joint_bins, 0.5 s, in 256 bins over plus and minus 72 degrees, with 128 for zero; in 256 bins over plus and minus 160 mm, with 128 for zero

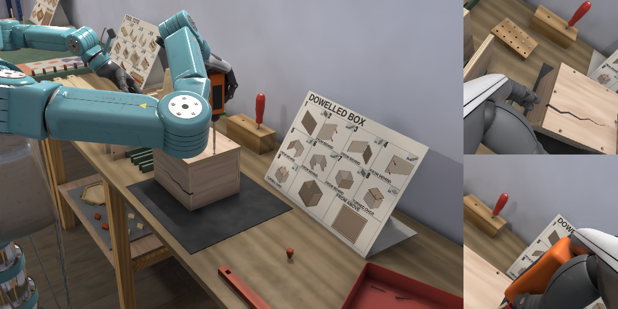R joints 80 48 -60 110 54 -90 63, 532 -225 312, 5 8 -100, 99 -15 4, 34, tips 23 22 124, 20 72 125, 4 70 124. L joints 81 45 -82 115 72 -52 127, 460 28 254, -10 -89 -44, -71 -24 66, 96, tips 15 12 123, 21 -106 124, 4 -106 125. Torso joints 401. Base. Camera -186 -1031 739, 61 63 -48, 72 -69 1

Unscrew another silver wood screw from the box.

129 128 128 128 129 127 128 51 129 128 127 128 128 128 128 128 128 128 128 128 128 128 128 128 255 128 128 128 128 128 128 128 128 128 128 128 128 128
